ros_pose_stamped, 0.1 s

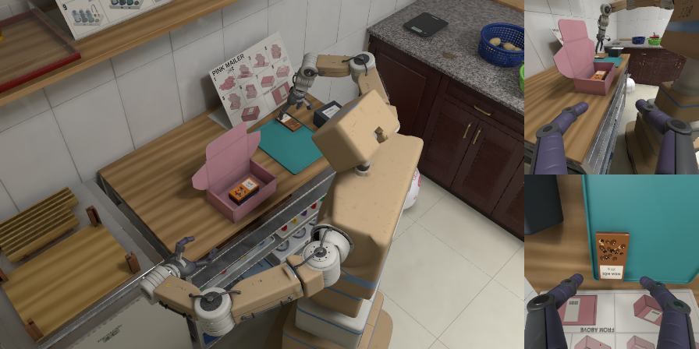R 454 -563 74, 28 -12 -95, 39 92 0, 84, tips 0 -51 146, 0 50 147. L 421 243 167, -10 -95 -31, -99 10 0, 70, tips 0 44 146, 0 -43 147. Base. Camera -117 958 1484, 28 -60 -75, -91 -42 0
right_pose: {position: {x: 0.4544, y: -0.5630, z: 0.0736}, orientation: {x: 0.197, y: 0.968, z: -0.030, w: 0.153}}
right_gripper: {position: 0.0843}
right_thumb: {thumb_x: 0.0000, thumb_y: -0.0506, thumb_z: 0.1462}
right_index: {index_x: 0.0000, index_y: 0.0503, index_z: 0.1469}
left_pose: {position: {x: 0.4209, y: 0.2434, z: 0.1670}, orientation: {x: 0.542, y: -0.600, z: 0.393, w: 0.438}}
left_gripper: {position: 0.0703}
left_thumb: {thumb_x: 0.0000, thumb_y: 0.0439, thumb_z: 0.1465}
left_index: {index_x: 0.0000, index_y: -0.0430, index_z: 0.1467}
base: {forward: 0.0000, left: 0.0000, turn_left: 0.000}

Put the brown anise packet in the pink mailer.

right_pose: {position: {x: 0.4565, y: -0.5629, z: 0.0530}, orientation: {x: 0.193, y: 0.969, z: -0.029, w: 0.153}}
right_gripper: {position: 0.0740}
right_thumb: {thumb_x: 0.0000, thumb_y: -0.0459, thumb_z: 0.1462}
right_index: {index_x: 0.0000, index_y: 0.0463, index_z: 0.1469}
left_pose: {position: {x: 0.4206, y: 0.2434, z: 0.1671}, orientation: {x: 0.541, y: -0.599, z: 0.394, w: 0.439}}
left_gripper: {position: 0.0701}
left_thumb: {thumb_x: 0.0000, thumb_y: 0.0432, thumb_z: 0.1469}
left_index: {index_x: 0.0000, index_y: -0.0427, index_z: 0.1467}
